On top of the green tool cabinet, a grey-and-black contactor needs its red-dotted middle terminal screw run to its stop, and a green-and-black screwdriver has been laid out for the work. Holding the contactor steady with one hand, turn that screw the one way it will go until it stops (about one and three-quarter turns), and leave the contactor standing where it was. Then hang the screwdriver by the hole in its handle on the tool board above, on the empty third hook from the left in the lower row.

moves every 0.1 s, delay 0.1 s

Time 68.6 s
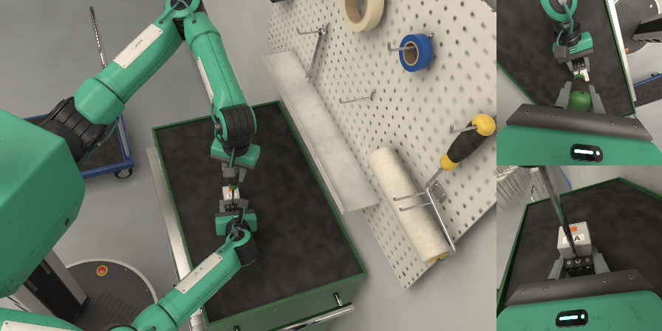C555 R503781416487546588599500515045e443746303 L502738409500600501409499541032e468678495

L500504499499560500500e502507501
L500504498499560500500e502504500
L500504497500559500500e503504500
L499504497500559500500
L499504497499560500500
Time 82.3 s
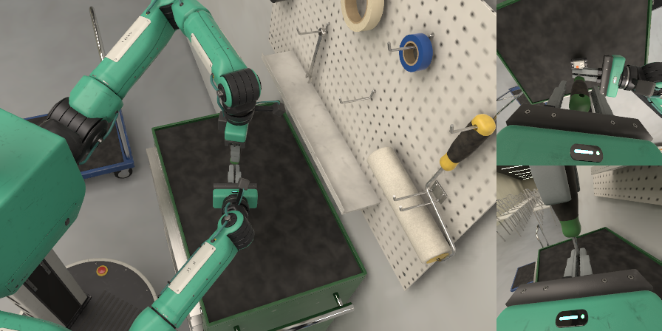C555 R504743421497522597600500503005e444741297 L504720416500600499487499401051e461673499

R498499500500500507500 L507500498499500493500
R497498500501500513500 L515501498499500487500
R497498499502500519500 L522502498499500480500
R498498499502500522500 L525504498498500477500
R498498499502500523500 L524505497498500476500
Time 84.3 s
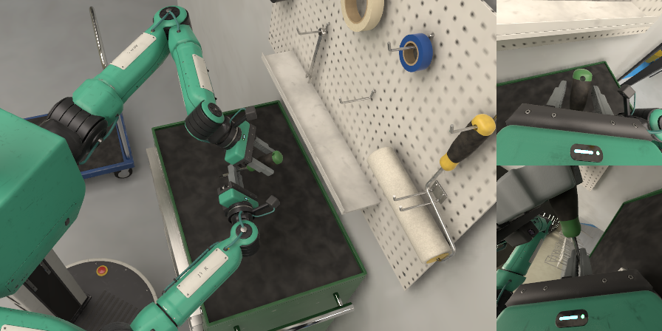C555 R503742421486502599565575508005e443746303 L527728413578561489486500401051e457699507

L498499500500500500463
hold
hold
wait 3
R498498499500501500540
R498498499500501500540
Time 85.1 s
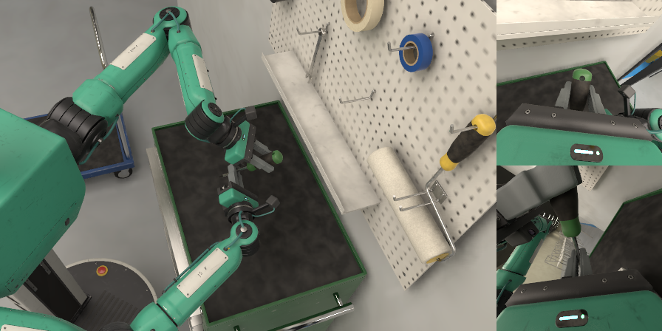C555 R503742421486502599565575508005e443746303 L527728413578561489486499401032e456699508

R498499499500500500540
R499499499500500500530
L499498499
R498499499
R498499496
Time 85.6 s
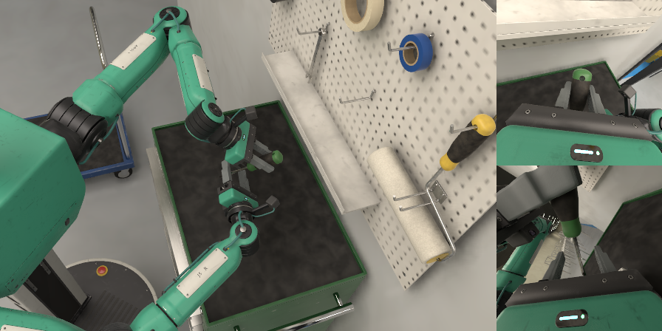C555 R504742421486502599565576507060e443746302 L527728413578561489486500401032e456699508

R500499490
R502498479
R504498467e499498478
R506498459e498498474 L498494498
R507498457e497499475 L498487496500498501500e505484496
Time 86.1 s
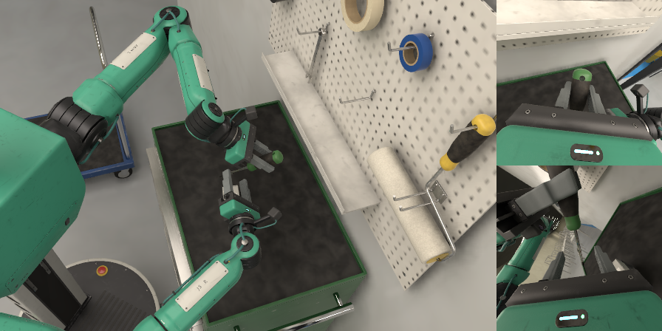C555 R505742410486502599565576507060e442746296 L527728413578562489486499401032e457699508

R505498463e498499480 L499475494500496503500
R502498474 L501462491499493505500
R501498486 L502451489499491506500
R499499494 L501447488499490507500
L501446487499490507500
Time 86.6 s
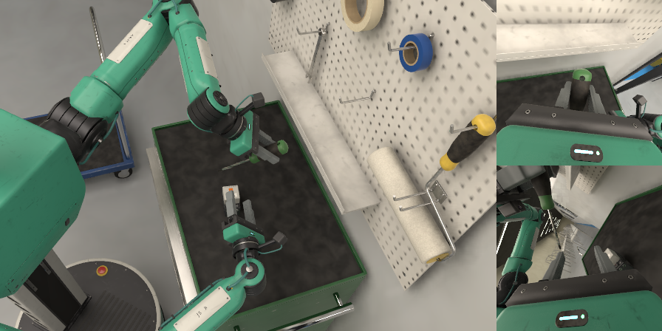C555 R507742396486502599565575507060e440745285 L528711409574567497498498400032e460678501

R498499500 L501445487499489506500e504449470
L501445487499489505500
L501446487500490506500
L501446487500490506500
L501446488500489505500
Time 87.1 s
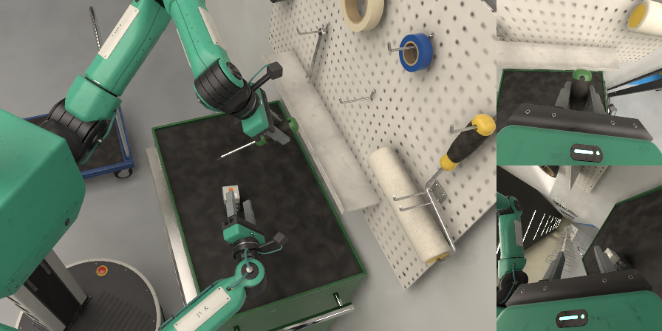C555 R507742396486502599565576507060e440745285 L529683403564576510517499402032e460650485

L505452492500490504500e502472469
L511460497500492503500
L519472503500494502500
L524482508
L523489509
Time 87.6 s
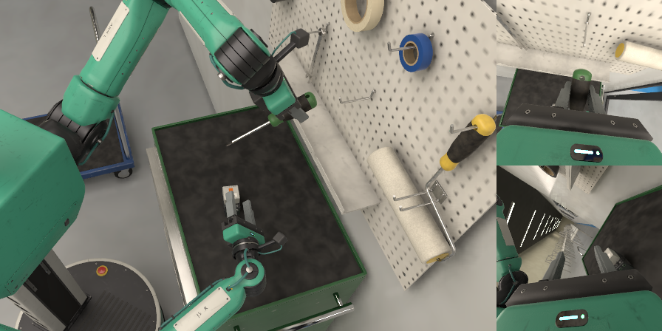C555 R507742396486502599565576507060e440745285 L536662401557580520532501405032e460636470

L516492507
L508494504
hold
hold
hold
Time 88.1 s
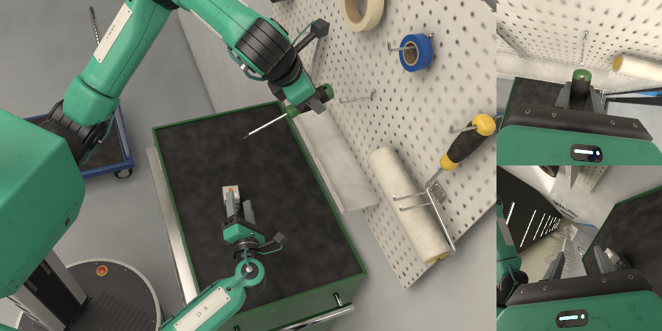C555 R507742396486502599565576507060e440745285 L543660404557580520532500405032e461636469

hold
hold
L501499501
L505499502501499500500
L509499504502499500500
L510500505502499500500
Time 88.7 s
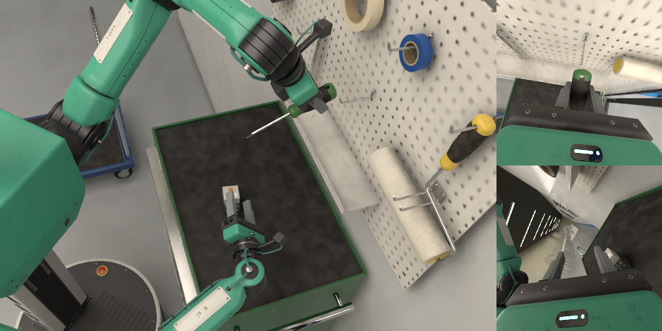C555 R507742396486502599565576507060e440745285 L545660404557579521533501406032e462636468

L508501504
L505503503
L503504502
L501504501
L500503500e506505499
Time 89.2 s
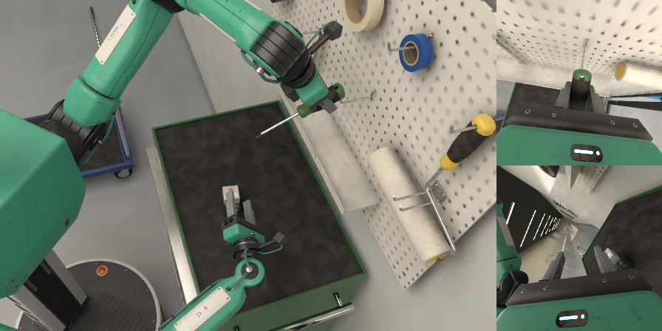C555 R507742396486502599565576507060e440745285 L549662406557579522533502406032e463637467

L499501499
L499500499
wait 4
L497498499
hold
hold
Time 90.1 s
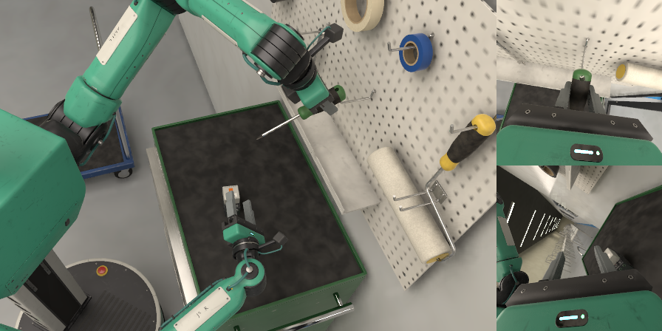C555 R507742396486502599565576507060e440745285 L550663406557579522533502406032e464638467

hold
L498500499
L499502500
L500503500
L501504500
L501505501
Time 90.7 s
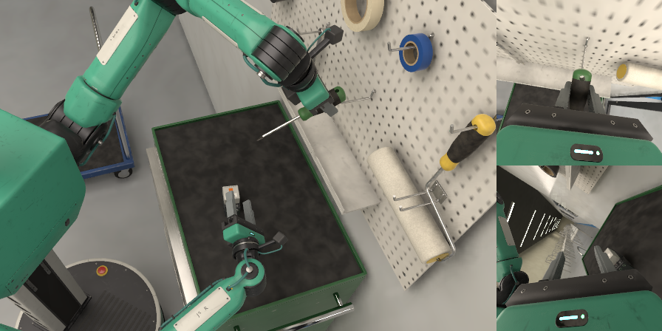C555 R507742396486502599565576507060e440745285 L550664406557579522533502406032e464638468

L500505501501500499500
L500504500501500498500
L500502500501500497500
L500502500501500496500
L500502500502500496500
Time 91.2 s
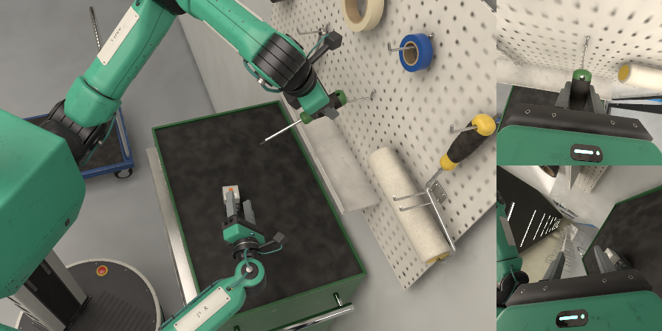C555 R507742396486502599565576507060e440745285 L552667407559577523533503406032e465639468

L500502500502500496500
L500501500501500495500
L500501500501500495500
L500501501502500495500
L500501500502500496500
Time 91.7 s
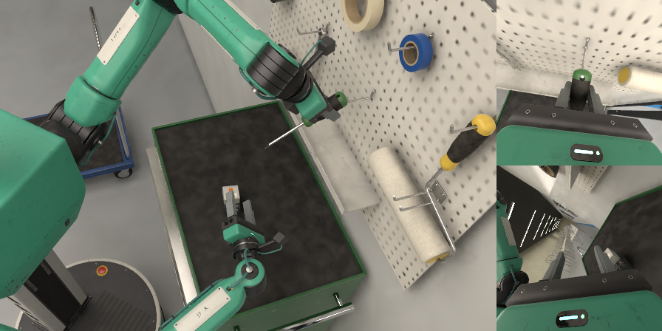C555 R507742396486502599565576507060e440745285 L553669407566571525534502406032e464640470

L500500500502500496500
L499500499502500496500
L498500499501500497500
hold
hold
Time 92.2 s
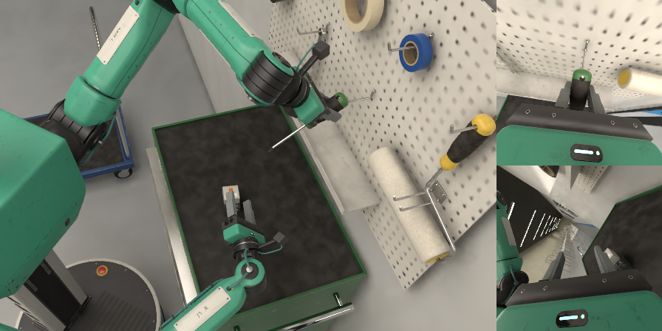C555 R507742396486502599565576507060e440745285 L554670408570566527534502406032e464640470

L497499499500500500530
hold
hold
hold
hold
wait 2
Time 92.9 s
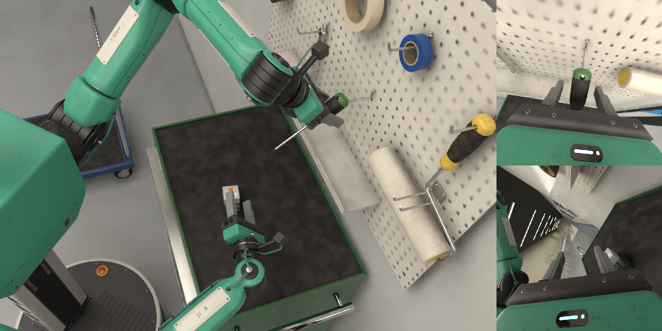C555 R507742396486502599565576507060e440745285 L554670408570566527534502406062e464640471

hold
L498498499
L496496498
L492493497
L486488494
L480482492
L475477489e494492496
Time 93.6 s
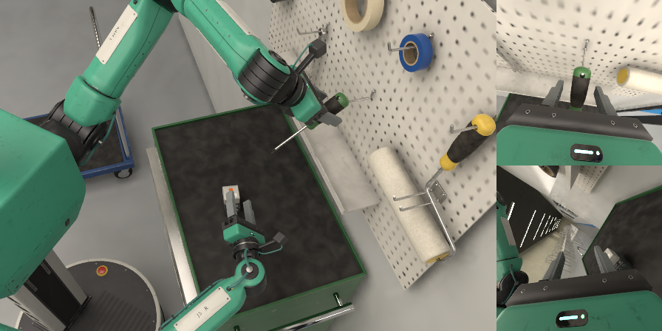C555 R507742396486502599565576507060e440745285 L551668407570566527534502406062e462638470

L471474488e493490495
L470472487e490488493
L470473487e489487492
L476479490e492491493
L484485494
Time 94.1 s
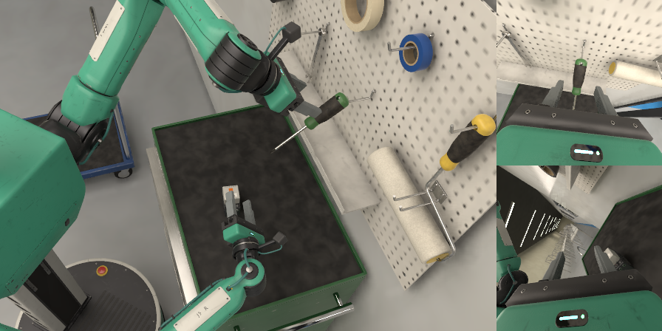C555 R507742396486502599565576507060e440745285 L537655401571566527534502406062e456633468

L493493497
L497497499
hold
hold
hold
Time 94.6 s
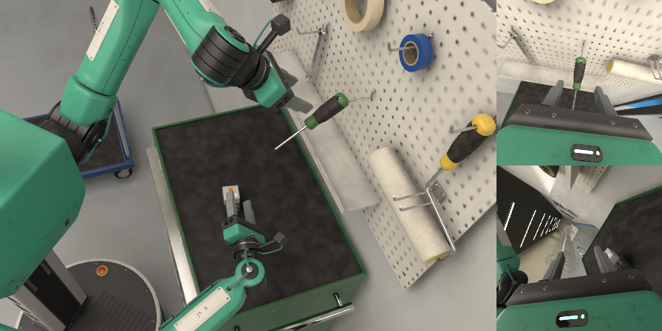C555 R507742396486502599565576507060e440745285 L533651400570566527534502406062e455631468

hold
hold
hold
hold
hold
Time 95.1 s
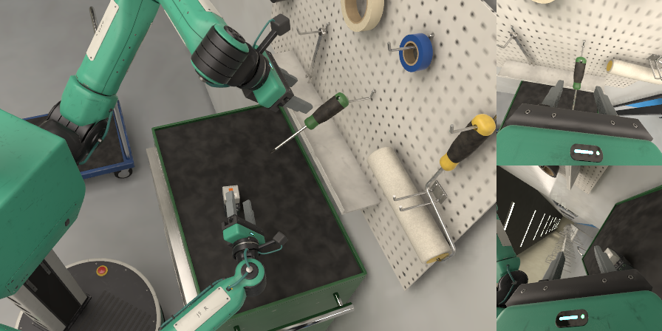C555 R507742396486502599565576507060e440745285 L533651400570566527534502406062e455631468

hold
hold
hold
hold
hold
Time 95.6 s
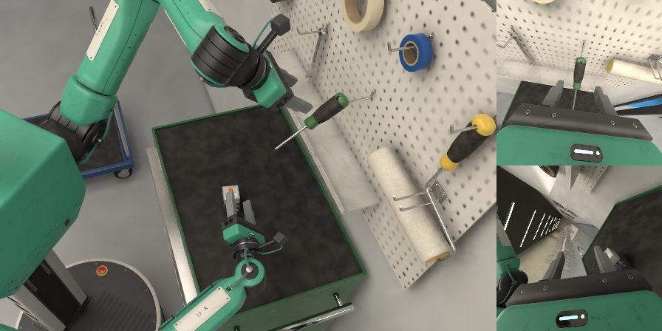C555 R507742396486502599565576507060e440745285 L533651400570566527534502406062e455631468

done
